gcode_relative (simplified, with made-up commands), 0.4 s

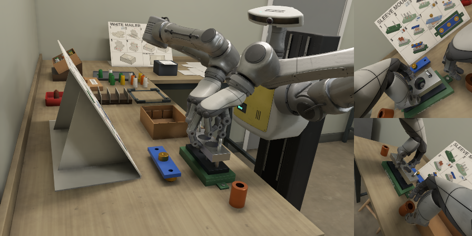R 444 174 55, 0 0 -100, 90 44 0, 42, tips 14 22 134, 26 80 135, 7 80 135, -11 44 71. L 501 305 77, -2 0 -100, -100 6 2, 41, tips 14 -22 134, 26 -79 135, 7 -80 135, -11 -46 60. Base. Camera 882 892 388, -41 -84 -35, -91 41 8

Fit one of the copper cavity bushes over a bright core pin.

T1 G91 G1 X-0.2 Y-0.5 Z-13.2 A0.0 B0.0 C0.0 S27.8
T1 M100 (thumb) 0.9 4.5 0.0
T1 M100 (index) 0.0 -7.6 -0.1
T1 M100 (middle) -0.2 -8.1 -0.1
T2 G91 G1 X-0.4 Y-0.6 Z-20.4 A0.0 B0.0 C0.0 S26.8
T2 M100 (thumb) -1.0 0.2 0.1
